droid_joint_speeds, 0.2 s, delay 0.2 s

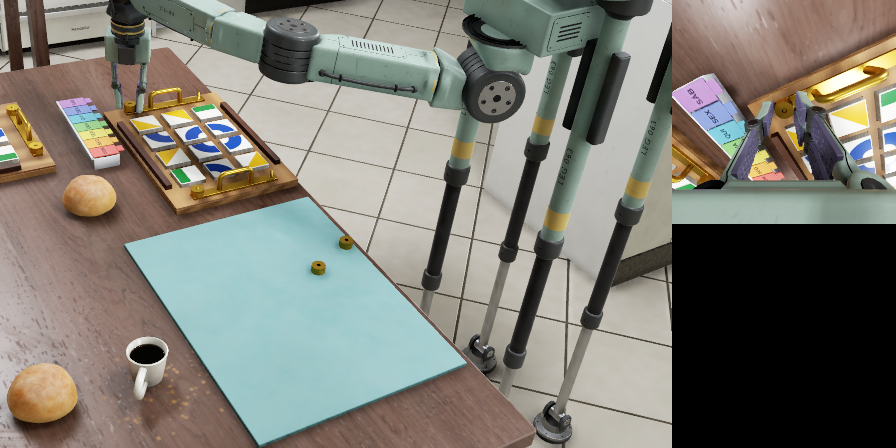R joints 25 96 94 47 83 92 47, 684 -511 48, 0 0 -100, -88 48 0, 27. Torso joints 574. Base. Camera 1369 1023 986, -51 -63 -59, -82 57 11

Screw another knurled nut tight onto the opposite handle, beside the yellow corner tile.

[0.00, 0.02, 0.05, -0.01, -0.06, -0.02, -1.96, 0.78, 0.000, 0.000, 0.000, 0.00]
